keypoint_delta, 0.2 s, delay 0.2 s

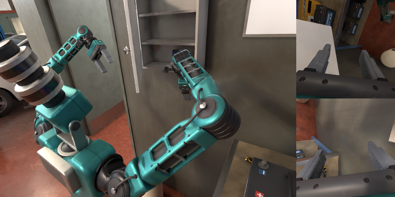R 159 336 719, 23 81 54, 25 -58 77, 94. L -225 215 807, 50 71 -49, -65 68 33, 65. Camera 1618, -4 46 89, 100 9 0

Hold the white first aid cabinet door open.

R491489507465475582551456497 L502515504549453453521422487
